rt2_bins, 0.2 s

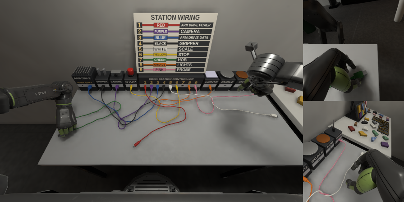R 479 -422 1025, 34 3 -94, 9 -100 0, 16, tips 15 25 124, 15 68 125, 6 44 74, -10 40 66, -21 39 59. L 352 443 848, -19 37 -91, 87 48 1, 16, tips 15 -25 124, 16 -68 125, 6 -43 74, -10 -40 66, -22 -39 60. Base. Head 0 51. Camera 99 0 1414, 62 0 -78, 0 -100 0

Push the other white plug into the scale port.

0 128 128 128 128 128 128 212 128 128 128 128 128 128 128 128 128 128 128 128 128 128 128 127 128 121 128 128 128 214 128 128 128 128 128 128 128 128 128 128 128 128 128 128 128 128 128 128 128 128
